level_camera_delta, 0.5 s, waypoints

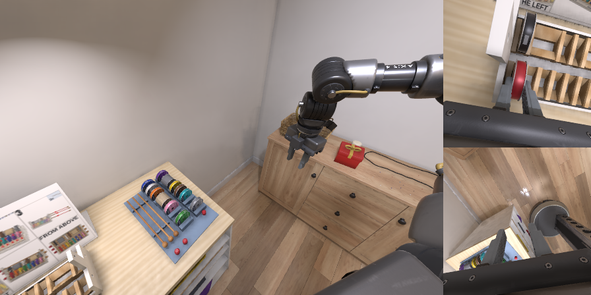R 262 409 424, 0 100 0, 50 0 -87, 40. L -663 713 -30, -24 94 24, 69 0 72, 18. Base. Head -19 39. Camera 811, 0 63 77, 100 0 0

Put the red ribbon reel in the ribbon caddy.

R500500500 L501517500500500500492 B500500500
